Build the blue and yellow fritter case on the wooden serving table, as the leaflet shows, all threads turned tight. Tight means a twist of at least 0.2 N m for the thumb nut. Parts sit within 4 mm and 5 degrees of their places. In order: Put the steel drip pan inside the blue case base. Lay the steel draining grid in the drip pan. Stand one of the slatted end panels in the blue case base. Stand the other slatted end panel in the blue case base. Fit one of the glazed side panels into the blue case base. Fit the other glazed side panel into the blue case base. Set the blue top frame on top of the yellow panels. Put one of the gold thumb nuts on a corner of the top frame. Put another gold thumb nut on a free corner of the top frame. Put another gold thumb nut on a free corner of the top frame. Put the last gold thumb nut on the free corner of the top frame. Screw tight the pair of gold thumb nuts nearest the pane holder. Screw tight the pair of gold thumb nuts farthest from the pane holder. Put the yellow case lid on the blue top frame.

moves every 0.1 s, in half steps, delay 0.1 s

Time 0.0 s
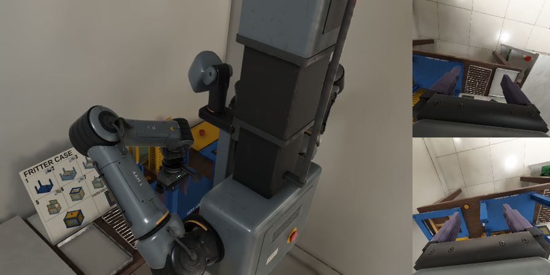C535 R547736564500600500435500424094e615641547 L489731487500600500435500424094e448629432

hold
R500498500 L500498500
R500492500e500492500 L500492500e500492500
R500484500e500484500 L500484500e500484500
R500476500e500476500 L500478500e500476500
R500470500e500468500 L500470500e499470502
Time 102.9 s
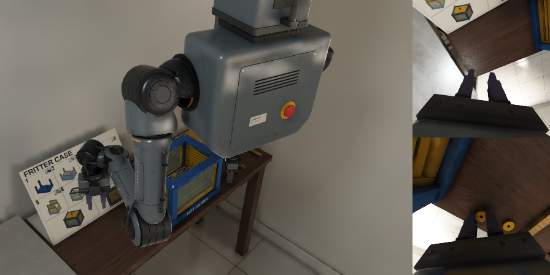C535 R549800596500600500493500600023e561682533 L427741485500600500597500524032e479686418

R500448502e502516445
R500424500
R502404499
R500390500
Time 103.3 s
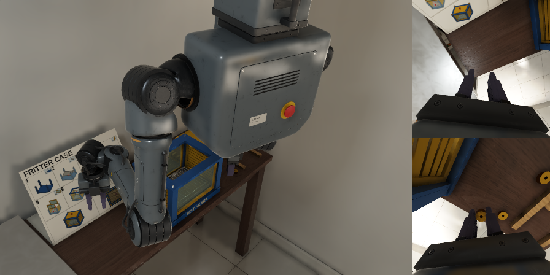C535 R549786596500600500493500600023e561685523 L427741485500600500597500524032e479687418

R498382501
R496380499
R493382494
R477390476
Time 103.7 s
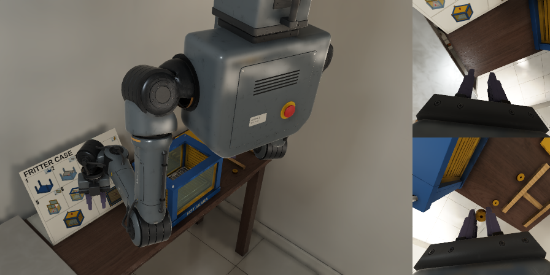C535 R549760596500600501493499600023e567688513 L427741485500600500597500524032e479687418

R460402455
R443432432e573500498
R432460417e551498494
R424482408
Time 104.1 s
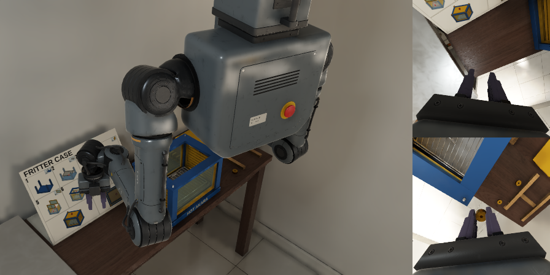C535 R539742585500600500493500600023e585688513 L427741485500600500597500524032e479687418

R422496408
R421500406
R422500408
R422500410
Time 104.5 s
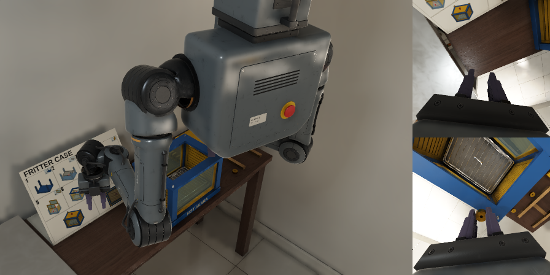C535 R521741564500600500493500600023e590688514 L427741485500600500597500524032e479686418

R422500408
R422500408
R422500408
R422498410
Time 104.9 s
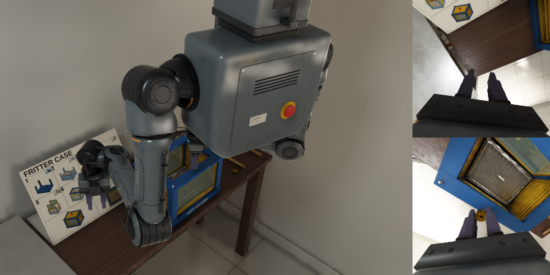C535 R504741543500600500493500600023e585688517 L427741485500600500597500524032e479686418

R427500415
R441500431
R459498450
R478498474
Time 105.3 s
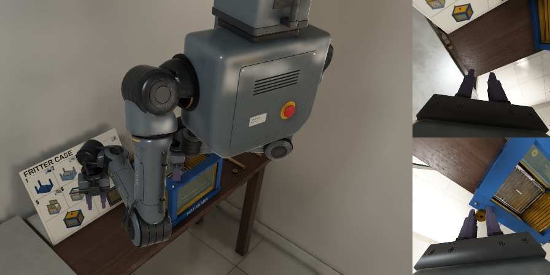C535 R490741526500600500493500600023e574688518 L427741485500600500597500524032e479686418

hold
hold
hold
hold
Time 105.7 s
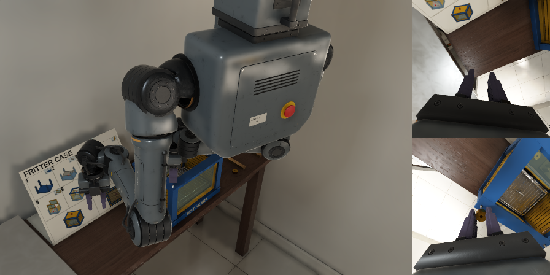C535 R488741524500600500493500600023e571688517 L427741485500600500597500524032e479686418

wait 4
R500516500
R500530500
R499530498
R500524500
